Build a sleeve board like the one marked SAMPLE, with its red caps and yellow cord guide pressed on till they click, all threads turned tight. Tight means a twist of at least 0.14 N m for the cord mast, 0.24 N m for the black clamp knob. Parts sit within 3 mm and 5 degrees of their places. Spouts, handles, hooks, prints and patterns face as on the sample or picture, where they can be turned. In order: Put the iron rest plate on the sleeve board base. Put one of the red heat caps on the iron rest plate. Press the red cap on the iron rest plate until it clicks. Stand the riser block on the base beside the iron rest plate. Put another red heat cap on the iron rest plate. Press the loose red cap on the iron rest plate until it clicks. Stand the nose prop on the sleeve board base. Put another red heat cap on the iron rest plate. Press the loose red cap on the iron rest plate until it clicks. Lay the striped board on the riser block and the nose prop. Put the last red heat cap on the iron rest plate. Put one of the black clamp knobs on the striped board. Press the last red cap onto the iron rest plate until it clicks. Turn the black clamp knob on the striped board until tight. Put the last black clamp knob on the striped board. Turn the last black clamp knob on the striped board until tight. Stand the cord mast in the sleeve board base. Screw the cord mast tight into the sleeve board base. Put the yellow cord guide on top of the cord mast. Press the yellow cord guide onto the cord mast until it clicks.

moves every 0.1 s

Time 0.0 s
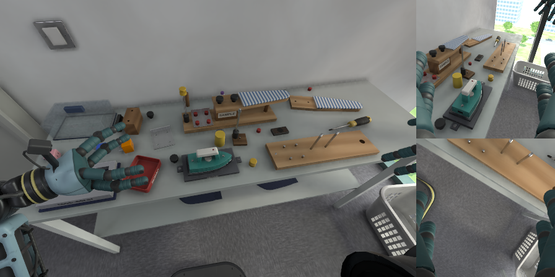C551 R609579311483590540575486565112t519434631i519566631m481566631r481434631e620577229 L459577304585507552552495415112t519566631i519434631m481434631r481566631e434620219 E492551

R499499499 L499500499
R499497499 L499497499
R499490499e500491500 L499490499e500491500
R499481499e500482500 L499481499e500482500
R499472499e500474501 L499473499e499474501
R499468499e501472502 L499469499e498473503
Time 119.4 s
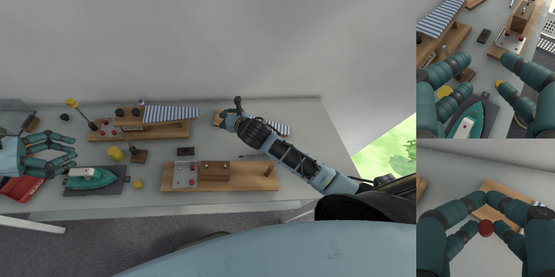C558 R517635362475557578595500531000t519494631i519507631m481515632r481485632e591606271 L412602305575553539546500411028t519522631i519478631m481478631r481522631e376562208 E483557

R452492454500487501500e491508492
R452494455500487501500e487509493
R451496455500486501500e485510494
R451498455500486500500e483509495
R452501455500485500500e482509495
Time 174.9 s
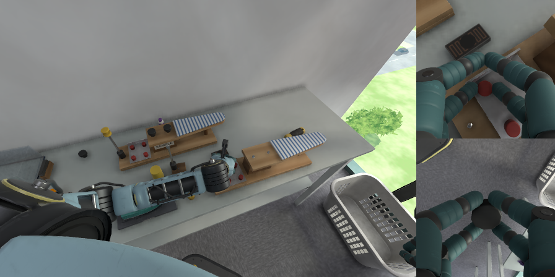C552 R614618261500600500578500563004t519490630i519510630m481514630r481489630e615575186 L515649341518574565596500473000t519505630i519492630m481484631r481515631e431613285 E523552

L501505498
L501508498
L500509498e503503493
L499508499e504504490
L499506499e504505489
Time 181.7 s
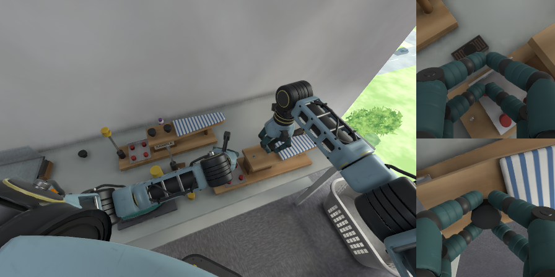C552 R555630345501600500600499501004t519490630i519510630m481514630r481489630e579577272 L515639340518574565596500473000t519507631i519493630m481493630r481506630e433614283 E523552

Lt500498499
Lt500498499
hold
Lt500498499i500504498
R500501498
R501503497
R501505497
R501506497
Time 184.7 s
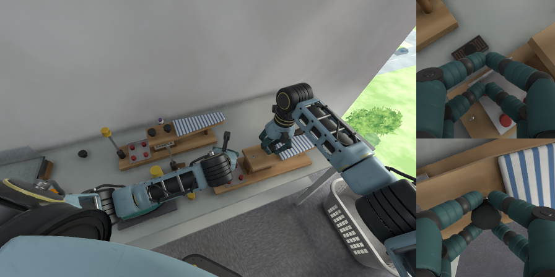C552 R555632345501600500600499501004t519490630i519510630m481514629r481489630e579578272 L515639340518574565596500473000t519506630i519493630m481493631r481506630e433614283 E523552

R500504500
R500505499
R500505499
R501506498t500503499i501490496m501498500r501506498 Lt500498500
R501505499i501491496m501499500r501506498
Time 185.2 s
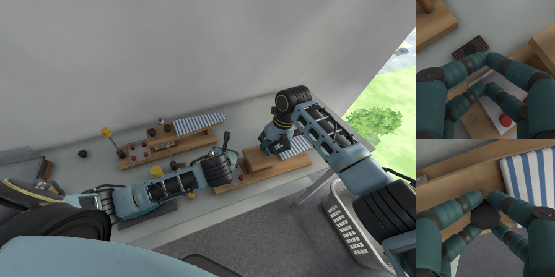C552 R556634345501600500600499501004t519490630i519510630m481514629r481489630e579579272 L515639340518574565596500473000t519507630i519494630m481493631r481506630e433614283 E523552

Ri501490496m501499500r501507498
Rt499505498i501489495m501498499r501508497 Lm500503498
Ri501488494m501496499r501509496 Lt500498499
Rt499506498i501487494m501496499r501510496
Ri501488494m501496499r501510496 Lr500497499
R501501498i501488494m501497499r501510496
R501500498i501488495m501497499r501510497
R501498498
R501495498
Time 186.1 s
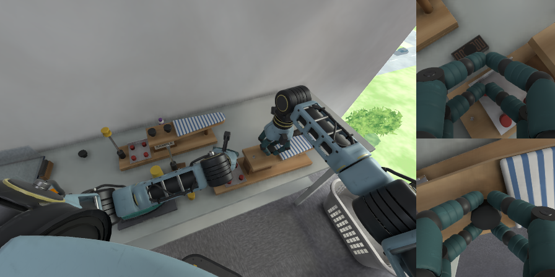C552 R555634345501600500600499501003t518490630i519509630m481513629r481489630e578579272 L515639340518574565596500473000t519507630i519493630m481493630r481506630e433614283 E523552

R500493498
R500492498
hold
Rm501496498r501510495
Rt500504498i501489495m501498499r501508496
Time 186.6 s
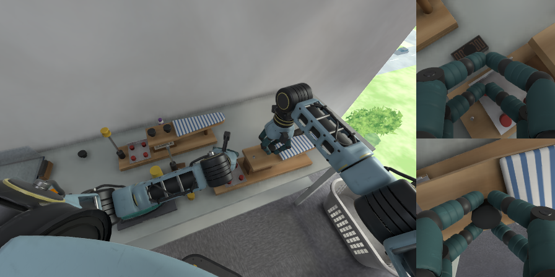C552 R555632345501600500600499501003t518491630i519510631m481514630r481490631e579578272 L515639340518573565596500473000t519507630i519493630m481493630r481506630e433614283 E523552

R500499499t500503499i501491496m501499500r501505497
Ri501491496m501499500r501505498
Ri501491496m501499500r501506498
R500500499i501490496m501499500r501506498
R501502499
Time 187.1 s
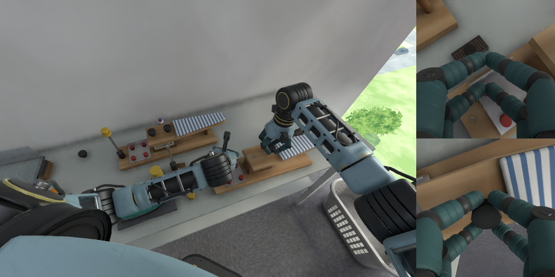C552 R555632345501600500600499501003t519491630i519510631m481514630r481489630e579578272 L515639340518574565596500473000t519507630i519493630m481493630r481506630e433614283 E523552

R502503499
R502505499
R501505499
R500505499
R500505499 Lm500504499
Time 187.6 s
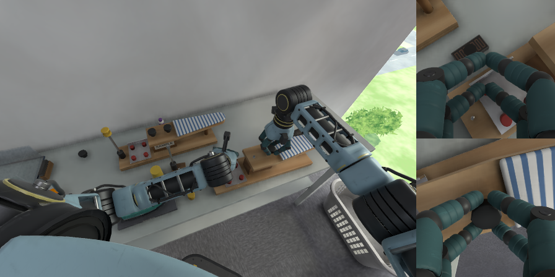C552 R556634345501600500600499501003t519490630i519509631m481514630r481489631e578579272 L515639340518574565596500473000t519507630i519493630m481493630r481506630e433614283 E523552

Rt499504498i501490495m501498499r501508497
Rt499505498i501489495m501496499r501509496
Rt499506497i501488494m501495498r501510495
Rm501496499r501510496
Ri501488494m501496499r501510496
R501501499t500505498i501488494m501496499r501510496
R501500499
R501498499
R501495499i500489496m500493497
R500493499 Li500504498
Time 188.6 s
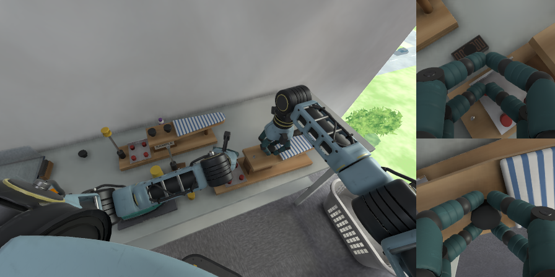C552 R556634345501600500600499501002t519491630i519509630m481513630r481489630e578579272 L515639340518574565596500473000t519507630i519493630m481493630r481506630e433614283 E523552

R500492499
R500492498
hold
Rt500504498i500491495m500495498r500509496
Rt500503499i500493497m500498499r500507497
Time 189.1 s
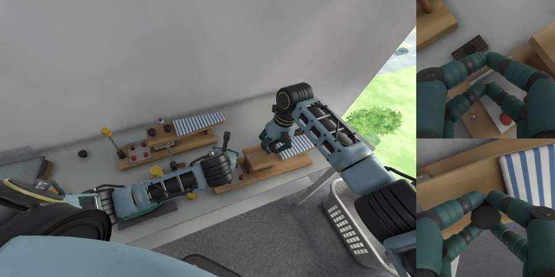C552 R556631345501600500600499501002t519491630i519509631m481513629r481489630e579578272 L515639340518573565596500473000t519507630i519494630m481493630r481506630e433614283 E523552

hold
Rm500497499
R500500499
R501501499
R501503499
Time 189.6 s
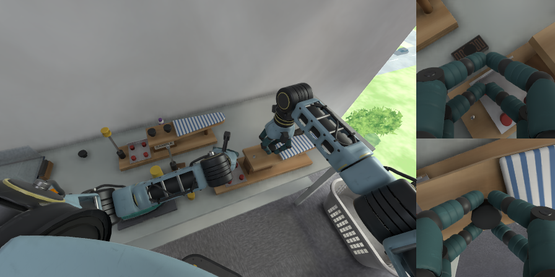C552 R556632345501600500600499501003t519491630i519510631m481514629r481489630e578578272 L515639340518574565596500473000t519507630i519494630m481493630r481506630e433614283 E523552

R501505499
R501505499
R501505499
R501504499i500491496m500496498
hold
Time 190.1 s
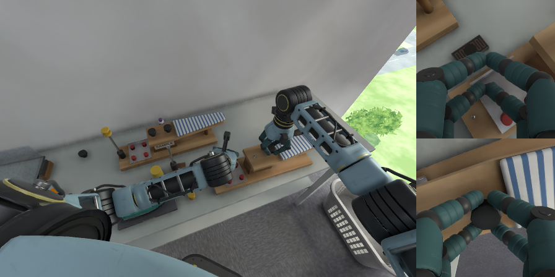C552 R556634346501600500600499501003t519491630i519509630m481513629r481489630e578579272 L515639340518573565596500473000t519507630i519494630m481493630r481506630e433614284 E523552

Rt499504498i500490496m500495498r500509496
Rt499505498i500489495m500494498r500510496
Rr500511496
Rt500505498
R501502499500508499500m500494498
R501502499500522499500
R502502499500537499500
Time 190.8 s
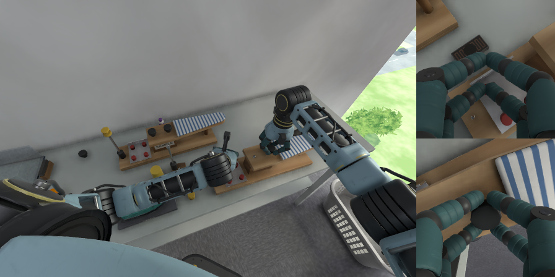C552 R556634346501600500600499492002t519491630i519509630m481512629r481489630e578579272 L515639340518573565596500473000t519507630i519494630m481493630r481506630e433614284 E523552

R502502499500548500500
R503502499500551500500e497502500 Li500503498
R503502499500550500500 Li500503498
R503502499500539499500 Li500503498
R502502499500523499500 Li500503499
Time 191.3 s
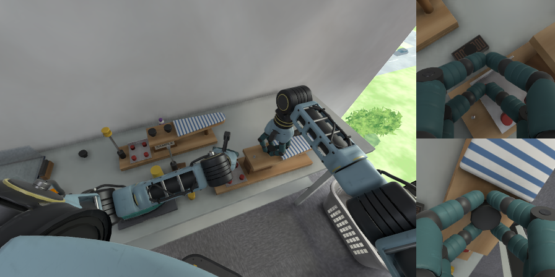C552 R556634346501600500569499428002t519491630i519509630m481513629r481489630e577581272 L515639340518573565596500473000t519507630i519493630m481493630r481506630e434614284 E523552

hold
hold
hold
R502500498
R501499497500498501500t499501499i500494497m500497499r500506497
R501499497500484501500t499495501i500504500m500503501r500498500
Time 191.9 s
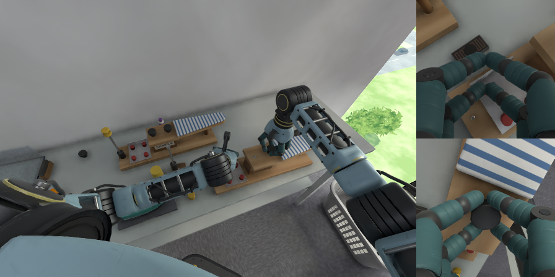C552 R556634346501600500567499425002t519491630i519509630m481513629r481489630e576581272 L515639340518574565596500473000t519507630i519493630m481493630r481506630e433614283 E523552

R501499497500466501500t500490501i500510501m500506502r500492501
R501499497501449501500t500490501i500511501m500507502r500492501 Li500504499
R501499497501439501500t500491501i500511501m500508502r500493500
R500499498500434501500t500496500i500505500m500504501r500496500e505492502
R500499499500433500500t500499500i500501500m500501500r500499500
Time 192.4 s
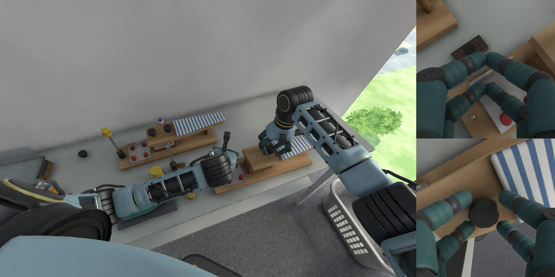C552 R556634345500600500600500498026t519479631i519521631m481520631r481480631e578580271 L515639340518574565596500473000t519507630i519493630m481493630r481506630e433614283 E523552

R500499499500432500500t500501500
R500499499500432501500r500501500
R500499499500432501500
R501499499500433501500e502491503
R500499499500433501500
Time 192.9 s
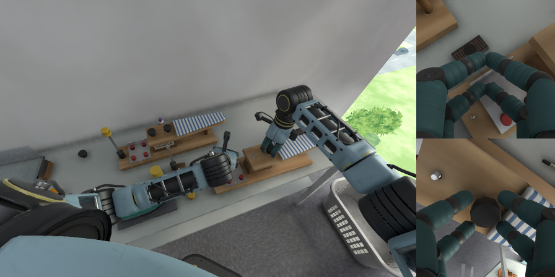C552 R556634345501600500562500578024t519480631i519520631m481520631r481480631e580577272 L515639340518574565596500473000t519507630i519493630m481493630r481506630e433614283 E523552

R501499499500432501500
R500500498500432501500
R500499498500432501500
R500499499500432500500
R500499499500432500500
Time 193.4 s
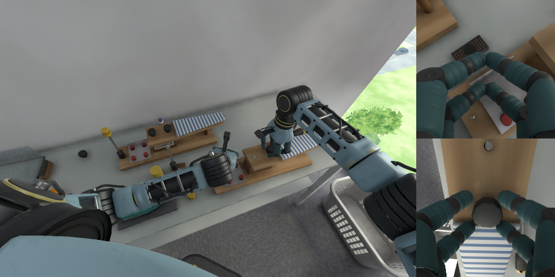C552 R556634345501600500456500590024t519480631i519520631m481520631r481480631e581575272 L515639340518574565596500473000t519507630i519493630m481493630r481506630e433614283 E523552

R500499499500432500500e501492503
R500499499500433501500
R500499499500433501500
R500500498500433501500
R500499498500432500500
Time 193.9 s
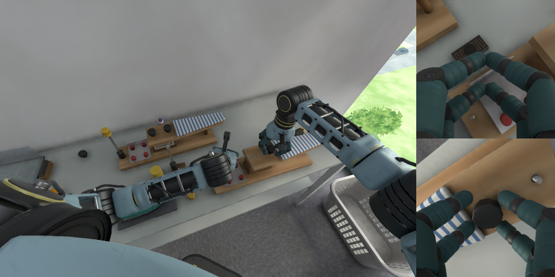C552 R556634345500600500402500520024t519480631i519520631m481520631r481480631e582572273 L515639340518574565596500473000t519507630i519493630m481493630r481506630e433614283 E523552

R500499498500432500500
R500499499500432500500
R500499499500433500500e500493502
R500499499500438501500
R500499499500446500500t500505500i500496500m500496500r500505500
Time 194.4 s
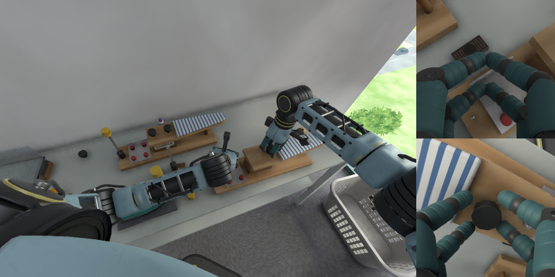C552 R556634345500600500437500422023t519480631i519520631m481520631r481480631e583571273 L515639340518574565596500473000t519507630i519493630m481493630r481506630e433614283 E523552

R500500498500464500500
R500500499500485500500t500505500i500496500m500496500
R500501499500512500500t500505500i500496500m500496500r500505500
R500500499500535500500t500505500i500496500m500501500r500501500
R500500498500553500500t500505500i500496500r500499500
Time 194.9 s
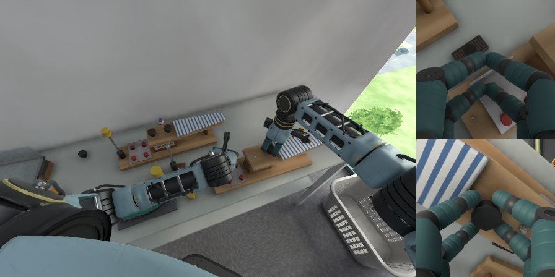C552 R556634345500600500436500423009t519488631i519514631m481517631r481486631e583571273 L515639340518574565596500473000t519507630i519493630m481493630r481506630e433614283 E523552

R500500498500563499500t500505500i500496500m500501500r500498500
R500500498500568499500t500505500i500496500e498502500
R500500499500569499500t500505500i500496500
R500500499501569499500t499500500i500496500
R500500499500569500500t500499500i500495500
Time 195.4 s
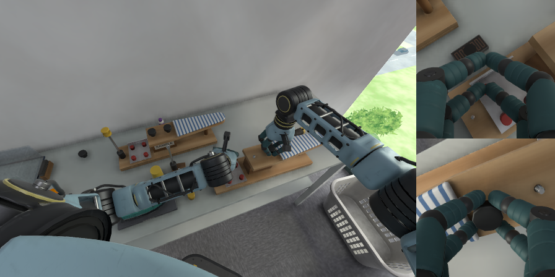C552 R556634345501600500401501514002t519492632i519510631m481518631r481484631e582572273 L515639340518573565596500473000t519507630i519493630m481493630r481506630e433614284 E523552

R500500500500570500500i500495500
R501500500500570500500t500502500r500501500
R501500500500570499500t500506498i500495497m500494498r500506498e497502500
R502500500500570499500t500509496i500490495m500488496r500511496
R502501500500570499500t500510495i500487493m500485495r500514495
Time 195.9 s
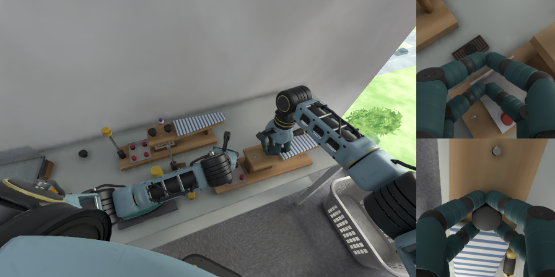C552 R556634345500600499463501593000t519494631i519507631m481516631r481486630e581574273 L515639340518574565596500473000t519507630i519493630m481493630r481506630e434614284 E523552

R503500499500569499500
R502500498500569499500 Li500503498
R502500498500569499500
R502500498500570499500e498504499
R502500497500570499500
